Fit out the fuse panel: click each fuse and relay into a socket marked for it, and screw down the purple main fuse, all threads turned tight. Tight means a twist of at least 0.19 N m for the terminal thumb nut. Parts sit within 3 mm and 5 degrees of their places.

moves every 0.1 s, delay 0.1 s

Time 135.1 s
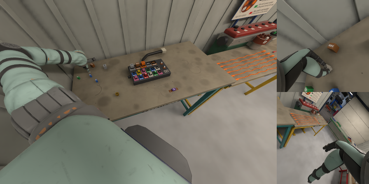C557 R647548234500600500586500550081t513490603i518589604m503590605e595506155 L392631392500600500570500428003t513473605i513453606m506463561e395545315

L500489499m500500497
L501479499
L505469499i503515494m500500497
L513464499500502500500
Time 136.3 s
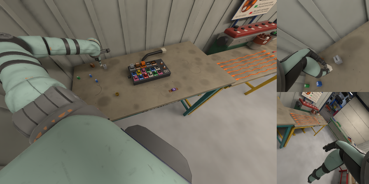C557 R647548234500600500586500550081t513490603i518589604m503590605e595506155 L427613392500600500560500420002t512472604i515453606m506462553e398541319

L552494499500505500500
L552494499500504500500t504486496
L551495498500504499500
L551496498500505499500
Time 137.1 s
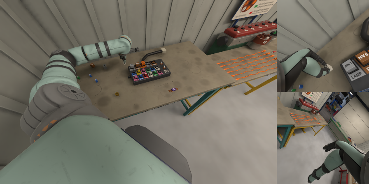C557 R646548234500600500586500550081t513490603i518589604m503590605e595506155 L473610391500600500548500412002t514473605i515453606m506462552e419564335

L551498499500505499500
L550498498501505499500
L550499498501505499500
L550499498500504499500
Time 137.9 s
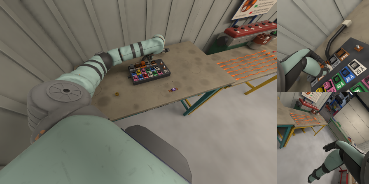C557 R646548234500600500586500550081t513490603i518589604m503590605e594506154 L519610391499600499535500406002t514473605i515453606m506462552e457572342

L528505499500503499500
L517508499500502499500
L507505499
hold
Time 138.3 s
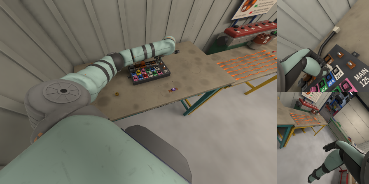C557 R646548234500600500586500550081t513490603i518589604m503590605e594506154 L533613391500600500531500405002t514473605i515453606m506462552e470572341

hold
hold
L499498500
L499502500501498501500t504485495i501514494
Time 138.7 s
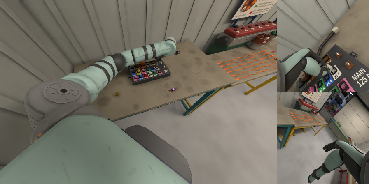C557 R646548234500600500586500550081t513490603i518589604m503590605e594506154 L533614391500600500531500405002t514473605i515453606m506462552e470572341

L497507500502494502500
L497510500502493501500
L498509500
L498507500
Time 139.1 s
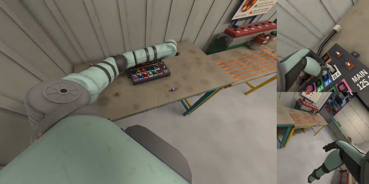C557 R646548234500600500586500550081t513490603i518589604m503590605e594506154 L533617391498600502537502407003t516473605i514453606m506462552e472574340

L498505499t500485495i502513495
L498503499
L499503500
L499504500
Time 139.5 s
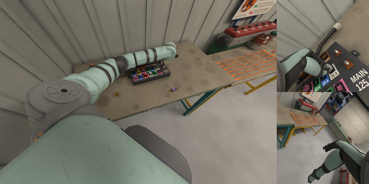C557 R646548234500600500586500550081t513490603i518589604m503590605e594506155 L533619391498600502538503407003t516473605i514453606m506462552e473575340

hold
hold
L499499501
L499494500
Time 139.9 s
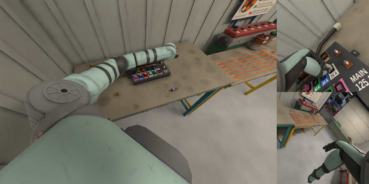C557 R646548234500600500586500550081t513490603i518589604m503590605e595506155 L533620392498600502538503407002t515472605i514453606m506462552e473575340

L499488500
L499483500
L498486499
L498491498t500486495i502514494
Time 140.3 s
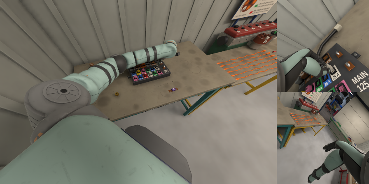C557 R646548234500600500586500550081t513490603i518589604m503590605e594506154 L533616391498600502538502407002t515472605i514453606m506462552e472573340

L498495499
L499497500
hold
hold
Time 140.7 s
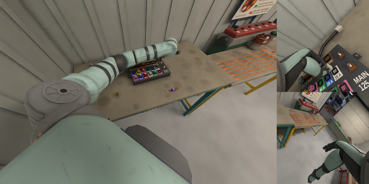C557 R646548234500600500586500550081t513490603i518589604m503590605e594506155 L533614391498600502538503407002t515472604i516453606m506462552e472573340

hold
hold
L497499499
hold
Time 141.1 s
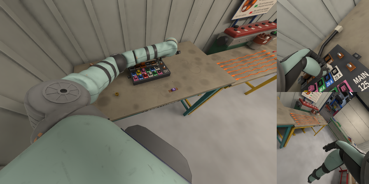C557 R646548234500600500586500550081t513490603i518589604m503590605e594506154 L533614391498600502538503407002t514472604i516453606m506462552e472573340

L498498500
hold
hold
hold
L499504498500500502500
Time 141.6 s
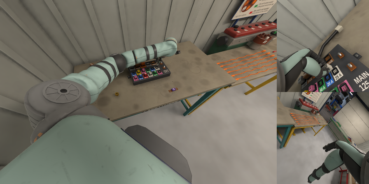C557 R646548234500600500586500550081t513490603i518589604m503590605e594506154 L533613391498600502538502407002t514472604i516453606m506462552e472573340

L499510498501499503500
L499510499501499502500
L499508499500500501500
L499506499
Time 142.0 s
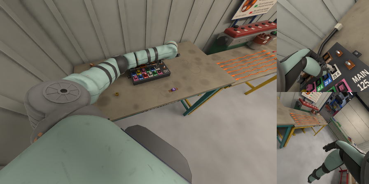C557 R646548234500600500586500550081t513490603i518589604m503590605e594506154 L533618391495600503538504408002t514472604i516453606m506462552e474574339

L499504499
L498504499
L498504499
L499502500t503486496i500515494
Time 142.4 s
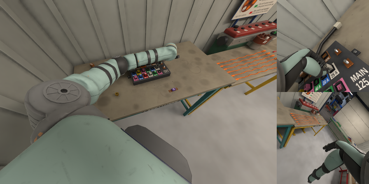C557 R646548234500600500586500550081t513490603i518589604m503590605e594506154 L532620391495600503538504408002t514472604i516453606m506462552e474575339

hold
hold
hold
L499501500t504482494i503517493m500500501
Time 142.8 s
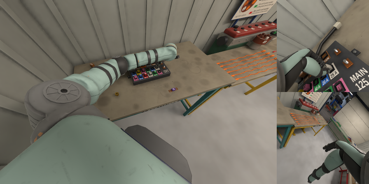C557 R646548234500600500586500550081t513490603i518589604m503590605e594506155 L533620391495600503538504408002t513472605i513453606m506462552e474575339

L500503500t505472487i506526486
L500506500t506467483i507532481
L499509499i506533479
L498512499i507532480
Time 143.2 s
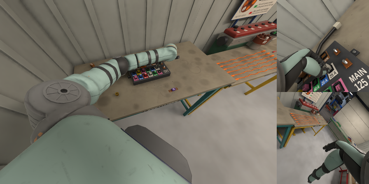C557 R646548234500600500586500550081t513490603i518589604m503590605e594506155 L533621391495600503538505408001t514471604i513453606m506462553e475575339

L498514500
L498511500t504468483
L498510500
L498504500
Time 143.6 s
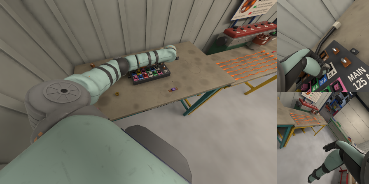C557 R646548235500600500586500550081t513490603i518589604m503590605e595506156 L533622392495600504538505408000t513470604i513452606m506462553e475576340

L498499500
L498498500
hold
hold
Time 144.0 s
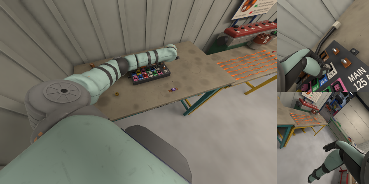C557 R646548234500600500586500550081t513490603i518589604m503590605e594506155 L533622391495600503538504408001t513471604i513453606m506462553e475576338

L498499500
Lt503475488i505526486
Lt501491497i502509497
L498498500t500501500i500499500
Lt500501500
Lt500501500i499498500
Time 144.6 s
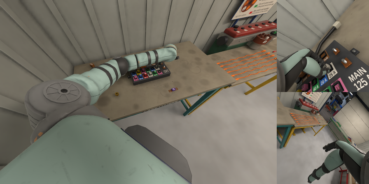C557 R646548234500600500586500550081t513490603i518589604m503590605e594506155 L533622391495600503538504408003t513472604i514452606m506462553e475576339

Lt500501500i499498500
Lt500504499i499494499m500500501
Lt500510499i500489499m500500502
Lt500511500i500488500m500501503
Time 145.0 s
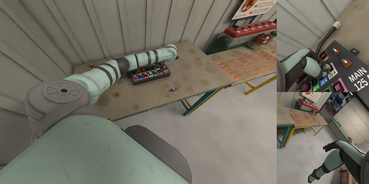C557 R646548234500600500586500550081t513490603i518589604m503590605e594506154 L533622391495600503538504408009t513476604i513447605m506462554e475576338

Lt500507500i500492500m500501506
Lm500501507
hold
L499497499
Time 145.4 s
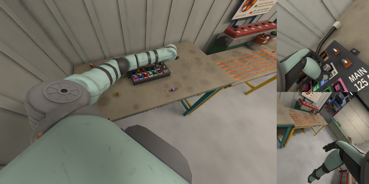C557 R646548234500600500586500550081t513490603i518589604m503590605e594506154 L533622391495600503538504408021t513484604i513438605m506463561e475576338

L499488499e500493504
L498478500
L498470500
L499467500
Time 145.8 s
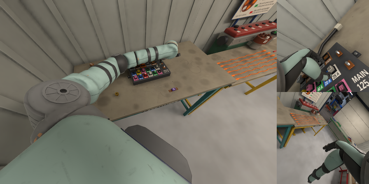C557 R646548234500600500586500550081t513490603i518589604m503590605e594506154 L533615391495600503538504408022t513485604i513437605m506463562e474573340

L499479499
L499492499
hold
hold
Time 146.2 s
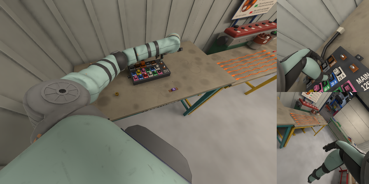C557 R646548234500600500586500550081t513490603i518589604m503590605e594505154 L533608391495600503538504408022t513485604i513437605m506463562e474570341

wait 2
Lt500500501i500499501m499500501
Lt500506502i501492502m499499510
Lt500515501i502483501m498492527
Lt500522499i503479499m498469539
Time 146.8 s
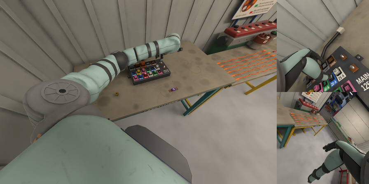C557 R646548234500600500586500550081t513490603i518589604m503590605e594505154 L533608391495600503538504408028t513488605i513432607m505464568e474570341

Lt500520497i504482497m499450531
Lt500513498m500461516
Lm501476502
Lm500489500
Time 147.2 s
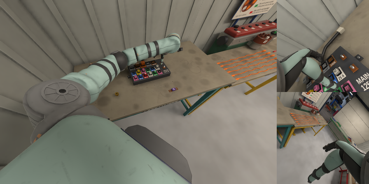C557 R646548234500600500586500550081t513490603i518589604m503590605e594506154 L533608391495600503538504408081t513510603i517412604m503418606e474570341

hold
Lm500497500
hold
L497499500t500494501i500506501m500502499
L488499501500502500500t500488501i500511501m500508500
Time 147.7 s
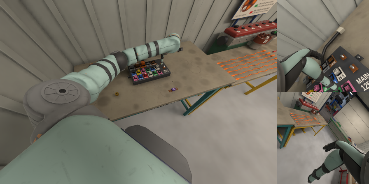C557 R646548234500600500586500550081t513490603i518589604m503590605e594506154 L533608391495600503538504408081t513511603i518411604m503411605e474570341

L476500502500504500500t500485501i500515501m500512500
L464501504500505499500t500487500i500512500m500512500
L456501506499507499500t500489500i500510500m500512500
L452501506499508499500t500494500i500505500m500510500
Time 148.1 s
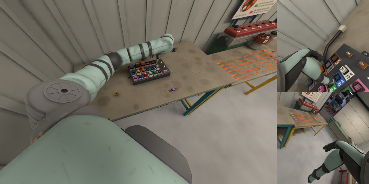C557 R646548234500600500586500550081t513490603i518589604m503590605e594505154 L523608392495600503533504406059t513496605i517426605m504422605e462572342

L450501506499508500500t500496500i500504500m500505500
L450500507499508500500t500497500i500501500m500500499e448491495
L450501507500508500500t500488499i500507500m500502500e449488492
L450501506500508500500t500497500i500502500m500502500
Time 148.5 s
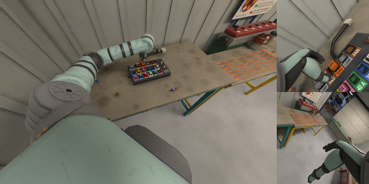C557 R646548234500600500586500550081t513490603i518589604m503590605e594506154 L502609395497600503521503402046t513489605i517432605m504430605e439570341

L450500506499508499500t500503500i500499500
L450501506499508499500t500506500
L450501506499509500500
L451501507499509500500
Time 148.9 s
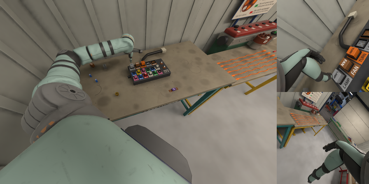C557 R646548234500600500586500550081t513490603i518589604m503590605e594506154 L480610398498600502508503400043t513488604i517433605m504432605e418563335

L451502507500508499500
L451503506500508499500
L451505506500508500500
L452507506499508500500
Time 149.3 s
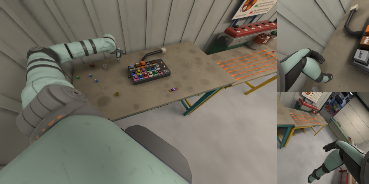C557 R646548234500600500586500550081t513490603i518589604m503590605e595506155 L458612401499600502494502400044t513489604i517432605m504432605e404554326

L452508505499508499500
L451508506500509500500
L451508506500509500500
L452507506500508500500
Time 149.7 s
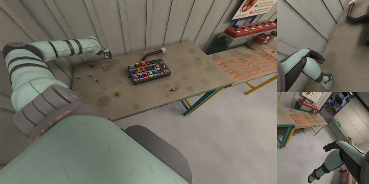C557 R646548234500600500586500550081t513490603i518589604m503590605e595506155 L437616404499600501481501402044t513489604i517432605m504432605e398547320

L452507506500508500500
L452508506500509500500
L452507507500509500500
L457507505500508501500
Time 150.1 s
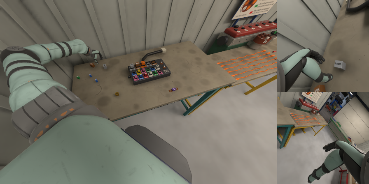C557 R646548234500600500586500550081t513490603i518589604m503590605e595506155 L415620407500600501469501405044t513489604i517432605m504432605e396551318

L463507504500507501500
L471505503500505501500
L480502502500504501500
L490500501
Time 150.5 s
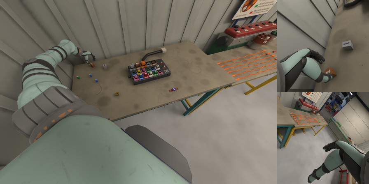C557 R646548234500600500586500550081t513490603i518589604m503590605e595506155 L398624409501600500459500409044t513489604i517432605m504432605e400563320

hold
L500498499
hold
L500498499500500500500
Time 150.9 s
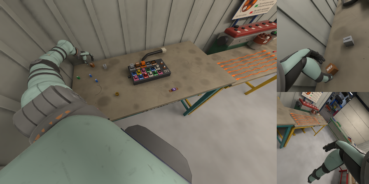C557 R646548234500600500586500550081t513490603i518589604m503590605e595506155 L395624410500600500457500409044t513489604i517432605m504432605e402564321

hold
L501501499t500495500i500505500m500505500
L501509499500499500500
L501513499500498500500t500495500i500505500m500505500
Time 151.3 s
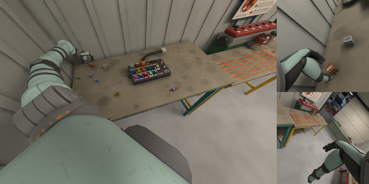C557 R646548234500600500586500550081t513490603i518589604m503590605e595506155 L395625410500600500457500410043t513488604i517433605m504433605e402565321

L501511499t500496500i500505500m500505500
L501507499t500496500i500505500m500505500
Lt500496500i500505500m500505500
Lt500496500i500505500m500505500
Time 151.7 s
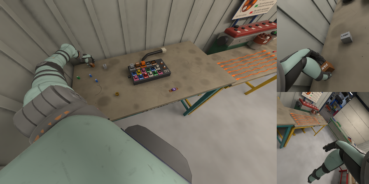C557 R646548234500600500586500550081t513490603i518589604m503590605e595506155 L396630409500600500459500409030t513483604i517440605m504440605e404568322

Lt500496500i500505500m500505500
Lt500496500i500506500m500505500
Lt500501500i500506500m500505500
Lt500494498i500504498m500501499
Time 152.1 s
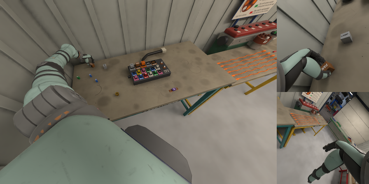C557 R646548234500600500586500550081t513490603i518589604m503590605e595506155 L396630410500600500459500409022t513479605i517445606m504445605e404568322

Lt501484496i500508497m500503498
Lt502476492i500511495m500504497
Lm500506498
L500494499t502479493i499514495m500507497
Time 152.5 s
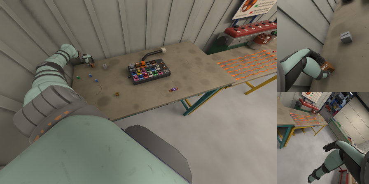C557 R646548234500600500586500550081t513490603i518589604m503590605e595506155 L396630409500600500459500409019t513478604i518447605m504446605e404568322

L500485499
L502474499t502480494m500508497
L507465499500498500500
L519465499500495500500
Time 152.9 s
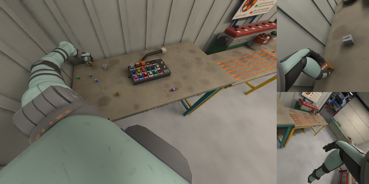C557 R646548234500600500586500550081t513490603i518589604m503590605e595506154 L396625409500600500459500409019t513477604i517446605m503446605e401564321

L536475498500493500500
L548485497500493499500e495469498
L552491497500492499500e502472503
L553493498500492499500
